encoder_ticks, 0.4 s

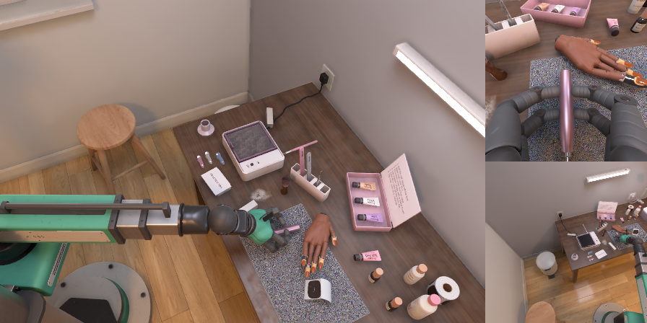R joints 87 48 59 16 -47 67, 138 -752 709, 24 -67 -70, -94 -34 0, 13, tips 18 -15 131, 18 14 130, -18 16 131, -18 -16 131. Torso joints 551. Camera -312 -657 1690, 58 3 -82, 6 -100 0
3039,48,59,2233,1515,2807,13,18,-15,131,18,14,130,-18,16,131,-18,-16,131,551

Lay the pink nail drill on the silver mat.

3040,47,59,2237,1519,2804,13,18,-15,131,18,15,130,-18,-2,121,-18,1,122,544
